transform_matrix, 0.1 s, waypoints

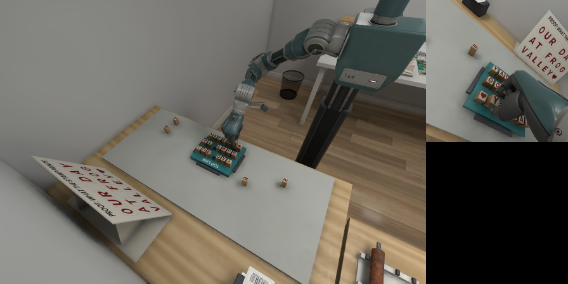R 392 -349 898, 1 1 -100, 100 -2 1, 9, tips 15 28 125, 16 58 126, 6 45 63, -10 42 56, -22 42 51. Base. Camera 947 -89 1572, -56 -38 -74, -52 85 -4
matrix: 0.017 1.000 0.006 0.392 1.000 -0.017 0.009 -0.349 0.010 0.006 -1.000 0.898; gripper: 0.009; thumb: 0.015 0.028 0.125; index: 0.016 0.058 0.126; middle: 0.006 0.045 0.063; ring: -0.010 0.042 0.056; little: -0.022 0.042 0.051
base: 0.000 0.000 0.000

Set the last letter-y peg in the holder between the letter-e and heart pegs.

matrix: 0.028 1.000 0.002 0.392 1.000 -0.028 0.010 -0.349 0.010 0.002 -1.000 0.899; gripper: 0.000; thumb: 0.016 0.042 0.121; index: 0.018 0.045 0.122; ring: -0.009 0.041 0.057; little: -0.021 0.041 0.051
